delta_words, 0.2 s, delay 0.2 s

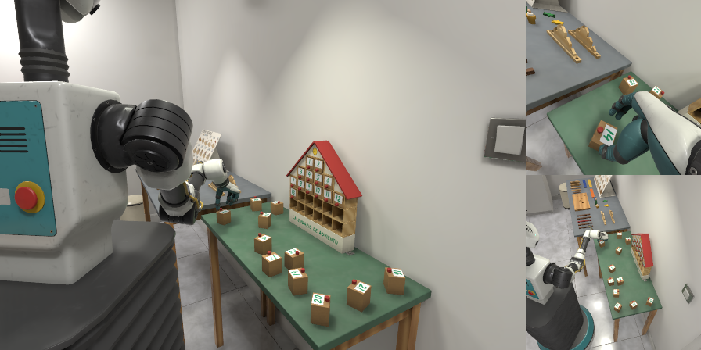R -174 423 1176, -23 96 17, 58 0 81, 53, tips 14 13 125, 24 80 125, 6 81 125, -10 40 66, -21 39 59. Base. Camera 506, 0 24 97, 100 2 0

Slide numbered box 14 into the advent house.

R left 2 down 15 tipaway 0 close 1t500500500i500500500r500500500 B500500500
